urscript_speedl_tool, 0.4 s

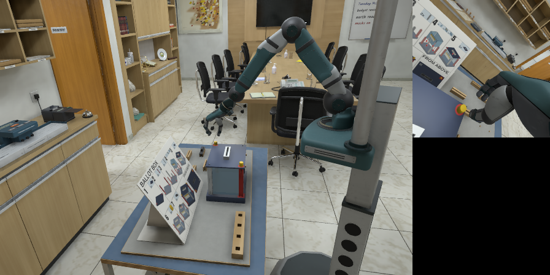R 14 550 1271, 0 100 3, -95 -1 32, 32, tips 15 23 125, 21 70 126, 4 70 125. Base. Camera 807, -2 41 91, 100 4 0

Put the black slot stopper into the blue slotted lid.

speedl(in_tool([-0.168, 0.130, 0.014, -0.03, -0.29, -0.14]), a=5)
rq_move(171)
set_thumb([0.000, 0.000, 0.000])
set_index([0.000, 0.000, 0.000])
set_middle([0.000, 0.000, 0.000])
set_base([0.000, 0.000, 0.000])
